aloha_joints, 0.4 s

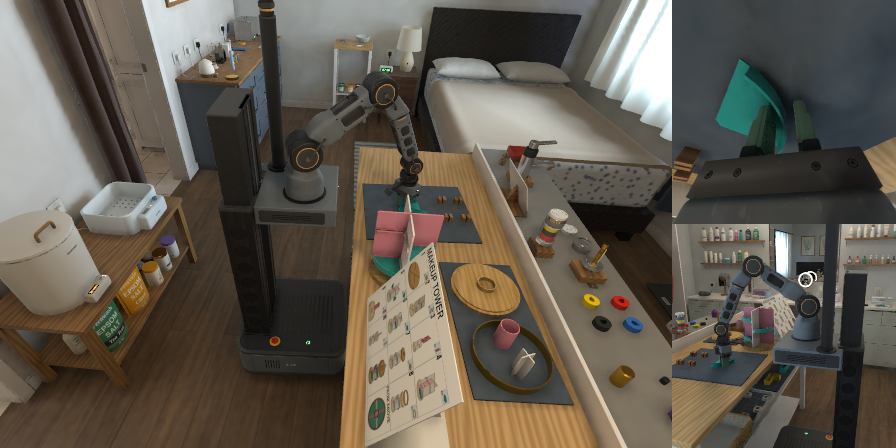R joints -19 47 109 1 23 152, 461 138 27, 1 1 -100, -71 70 0, 26. Torso joints 579. Base. Camera 179 -1075 900, 0 77 -64, 100 3 3
[-0.329, 0.826, 1.902, 0.015, 0.404, 2.661, 0.27, 0.579, 0.000, 0.000, 0.000]

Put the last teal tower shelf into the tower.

[-0.330, 0.828, 1.898, 0.012, 0.410, 2.665, 0.00, 0.579, 0.000, 0.000, 0.000]
